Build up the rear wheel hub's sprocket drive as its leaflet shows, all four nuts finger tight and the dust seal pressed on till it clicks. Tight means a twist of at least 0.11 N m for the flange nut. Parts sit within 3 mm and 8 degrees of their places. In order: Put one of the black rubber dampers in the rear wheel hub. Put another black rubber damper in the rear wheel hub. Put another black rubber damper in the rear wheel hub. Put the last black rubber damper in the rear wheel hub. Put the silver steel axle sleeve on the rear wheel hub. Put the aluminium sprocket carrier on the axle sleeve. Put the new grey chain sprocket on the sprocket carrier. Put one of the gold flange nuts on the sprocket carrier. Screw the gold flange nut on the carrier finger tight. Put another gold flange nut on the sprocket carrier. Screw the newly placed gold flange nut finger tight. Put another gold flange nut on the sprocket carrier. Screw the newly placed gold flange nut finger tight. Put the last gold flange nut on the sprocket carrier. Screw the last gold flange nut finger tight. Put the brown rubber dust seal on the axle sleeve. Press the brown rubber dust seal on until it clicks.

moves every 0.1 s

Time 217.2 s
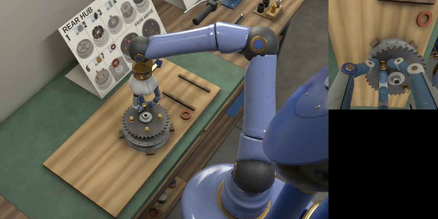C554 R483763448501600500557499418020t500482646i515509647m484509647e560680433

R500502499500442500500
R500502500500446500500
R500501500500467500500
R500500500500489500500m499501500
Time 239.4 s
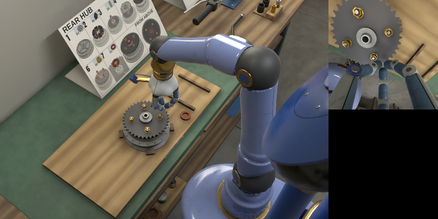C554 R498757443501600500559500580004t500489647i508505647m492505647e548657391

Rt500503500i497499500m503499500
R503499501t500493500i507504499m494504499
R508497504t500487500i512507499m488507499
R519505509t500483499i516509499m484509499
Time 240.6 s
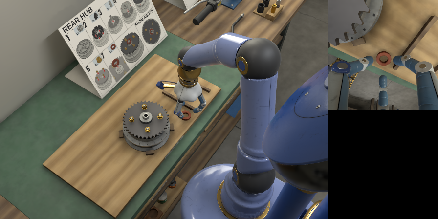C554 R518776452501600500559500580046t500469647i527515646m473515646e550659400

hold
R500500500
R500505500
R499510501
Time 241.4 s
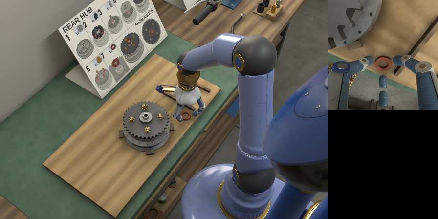C554 R518781452501600500559500581046t500469647i527515646m473515646e549661404

hold
R500501500
hold
hold
R500501500
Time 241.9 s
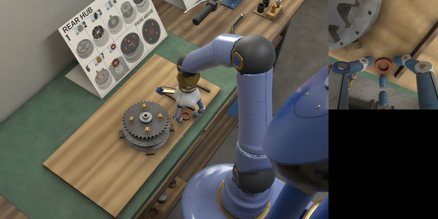C554 R518783452501600500559500581046t500469647i527515646m473515646e548662405

hold
hold
hold
Rt500505500i496498500m504498500
hold
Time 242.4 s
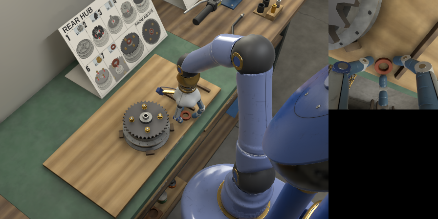C554 R518783452501600500559500581043t500471647i526515646m474515646e548662405

Rt500505500i496498500m504498500
Rt500505500i496498500m504498500
Rt500505500i496498500m504498500
Rt500506500i496498500m504498500
Rt500503499i497498499m503498499
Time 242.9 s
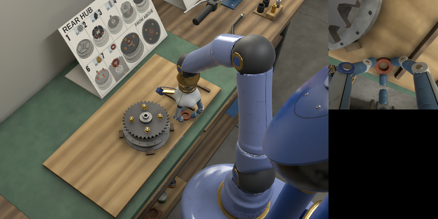C554 R518783452501600500559500581035t500476648i522513647m478513647e548662405

Rt500506497i493496497m507496497
Rt500507497i491495496m509495496
Rt500507497i492495496m508495496
hold
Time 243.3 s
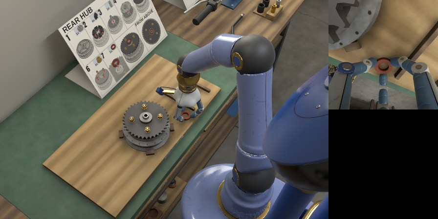C554 R518783452501600500559500581033t500477647i521513646m479512646e548662405

R500498500
R500494500
R500488500
R499476500
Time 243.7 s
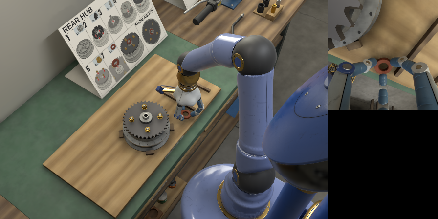C554 R518781452501600500559499580032t500477647i521512646m479512646e549661403

R498462499
R488457493
R472461486
R459469481500501500500
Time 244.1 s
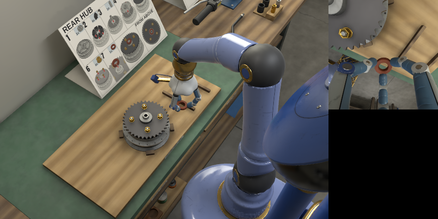C554 R512763449501600500559499581032t500477646i521512646m479512646e551657392

R453478477
R452485476499501500500
R454491477m508497497
R462497482
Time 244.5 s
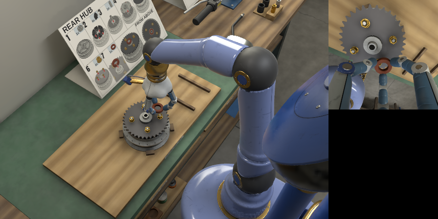C554 R491756439501600500561499579032t500477646i521512646m479512646e546657391

R475501487
R487502493
R495502498500501501500
hold
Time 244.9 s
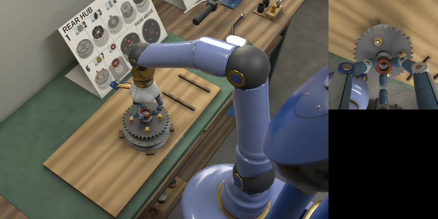C554 R484757436501600500561499579032t500477646i521512646m479513646e543658393

hold
hold
R500503500
R500507499
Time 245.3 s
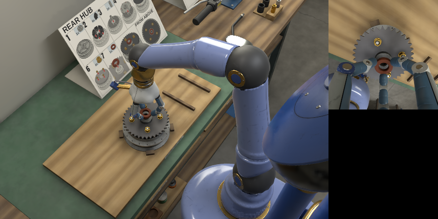C554 R484758436501600500561500579032t500477646i521512646m479513646e543658393

R500508500e500502506
R500506500
R500505500
R500505499
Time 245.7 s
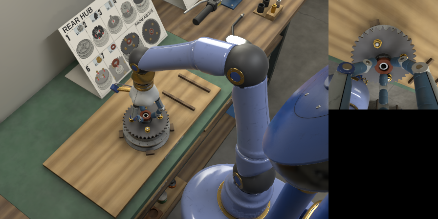C554 R484761436501600500561500579033t500477646i521513646m479513646e543659395

R500503500
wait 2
Rt500504498i494497498m506496498
Rt500501499i498499499m502499499
Rt500499500i501500500m499500500
Rt500499500i501501500m499501500
Rt500498500i502501500m499501500
Rt500498500i502501500m498501500
hold
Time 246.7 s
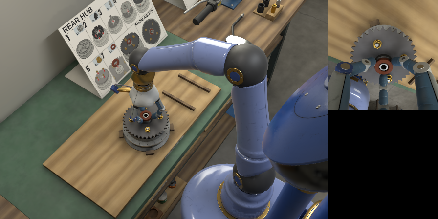C554 R484761436501600500561500579038t500474646i524514646m476514646e543659395

Rt500498500i501500500
R500499500t500498500
R500497500
R501494501
R501492501
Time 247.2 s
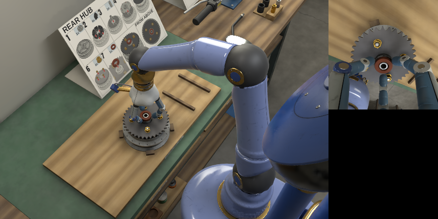C554 R484760436501600500561500579041t500472647i525514646m476514646e543659395

R500493500
R500496500
R500498500
hold
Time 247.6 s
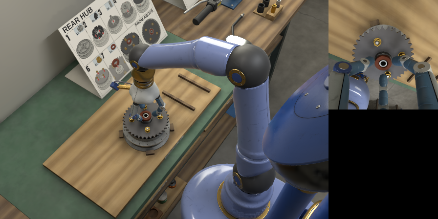C554 R484758436501600500561500579041t500472647i525514646m475514646e543659394

hold
Rt500503500i498499500m502499500
Rt500508500i493496500m507496500
Rt500512500i490495500m510494500
Rt500508500i493496500m507496500
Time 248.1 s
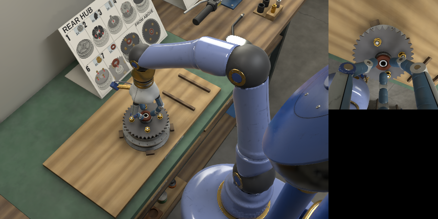C554 R484758436501600500561500579025t500481647i518510646m482511647e543659394

Rt500508497i490494496m510494496
Rt500502500i499499500m501499500
Rt500504498i496498498m504497498
Rt500512494i485492491m515491491
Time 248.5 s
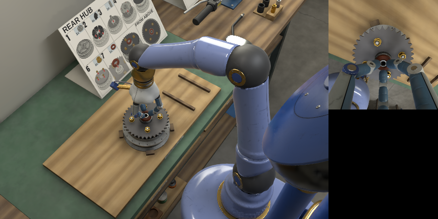C554 R484758436501600500561500579013t500486645i513507645m487507645e543659394

Rt500499501i501501501m499500501
Rt500505498i492495496m508496496
Rt500494504i507504505m493504505
R500502500t500502499i497498499m503498499
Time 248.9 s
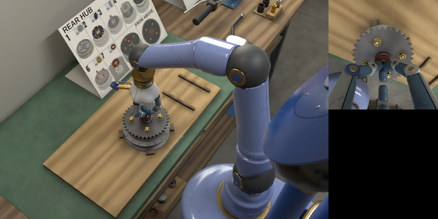C554 R484758436501600500561500579005t500488645i509505644m491505644e543659394

R500504499t500495503i506504504m494504504
R500505499
R500506500
R500507500t500497501
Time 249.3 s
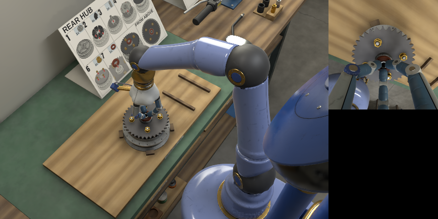C554 R484759436500600500561500579009t500487645i511507645m489506645e543659394

R500509500t500496502m497502502
R500511500i503502502m496502502
R500511501t500495502i504502502
R501511501t500493504i505502503m494502503
Ri506502503m493502503
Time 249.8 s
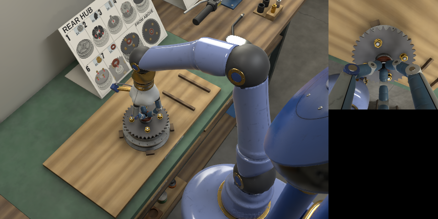C554 R484760435500600500561500579008t500488644i510507645m490507645e543659395

Rt500492504
Rt500491505i507502504m492503504
R500510501t500487505i511504504m488505504
R500505501t500479504i517508503m481508503
R500500501t500471504i525512503m474513503
R500497500t500470503i526514502m474514502
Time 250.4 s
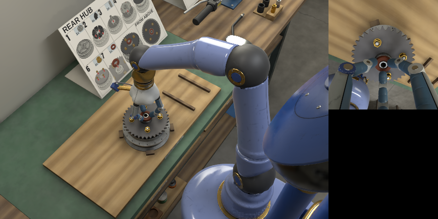C554 R484759436500600500561500579035t500471648i520511647m478512647e543659394

R500495500t500493499i516509500m486508500
Rt500507498i499500499m502500499
R500500500t500511498i492497499m509496499
R500502500t500507499i491496499
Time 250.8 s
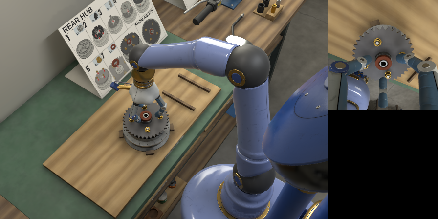C554 R484758436501600500561500579054t500467647i531517647m469518647e543659394

R500502500
R500503500m503499500
R500505500
R500507500
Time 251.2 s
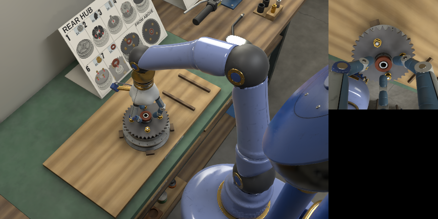C554 R484760436501600500561500579045t500470646i526515646m474515647e543659394

R500507500
hold
R500501500
hold
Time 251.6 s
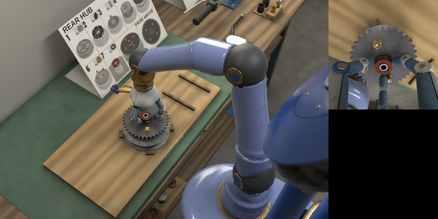C554 R484761436501600500561500579044t500470646i526515646m474515647e542659395

hold
Rt500502500i498499500m502498500
Rt500504500i496498500m504497500
Rt500504500m504497500
Rt500504500i496498500m505497500
Rt500504500i496498500m501500500
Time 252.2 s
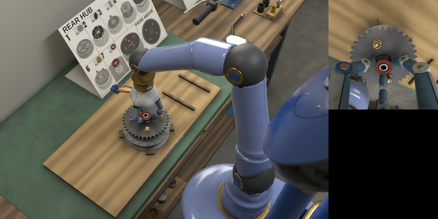C554 R484762436501600500561500579036t500474646i523513646m477513647e542659395

Rt500504500i496498500
Rt500501500i499499500m503498499
Rt500503499i495497498m509495497
R501500500m508495497
R501499500m507496498
R500497500i495498498m505497498
R500496500
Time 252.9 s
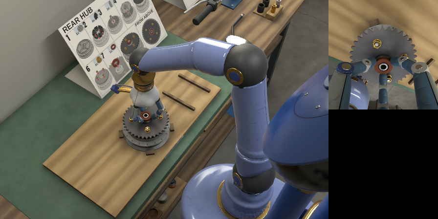C554 R484761436501600500561500579034t500475647i522512647m478512647e543659395

R500496500t500504498m506497497
Ri494497497m507496497
Rt500504498
Rt500504499i495498499
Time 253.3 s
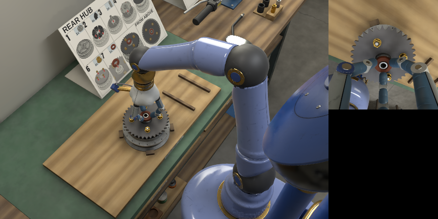C554 R484760436500600500561500579028t500478645i519511645m481511646e543659394

Ri496498499m506497498
Ri497498499m505497498
R500501499t500495501i502501500m499501500
Rt500484502i512507501m488507501
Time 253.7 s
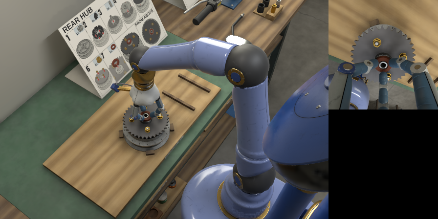C554 R484760436501600500561500579026t500479645i519511645m482511645e543659394

Rt500477502i518511502m481511502
Ri517510501m481510501
Rt500490500m489506500
hold
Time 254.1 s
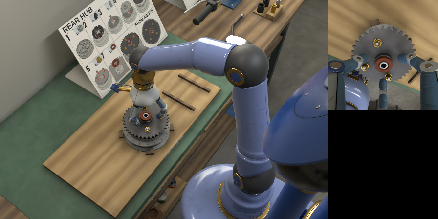C554 R484760436501600500561500579068t500458647i536521646m464521646e543659394

Ri502501500
R500498500
R500492500
R500484500500499501500
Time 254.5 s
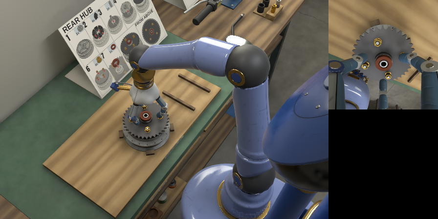C554 R484758436500600500561500579070t500457647i537522646m463521646e543659394

R501470499503496504500
R504458497509493509500
R507460494518487517500
R509468492525482523500
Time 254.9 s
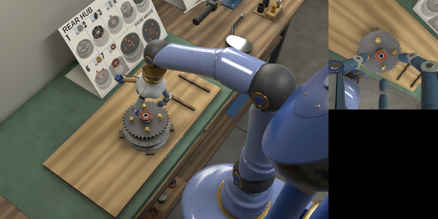C554 R485742434479596518548494587070t500457647i537522646m463521646e553655376

R510474492528481523500
R509479494528484520500
R506483496520490514500
R504485498511495507500
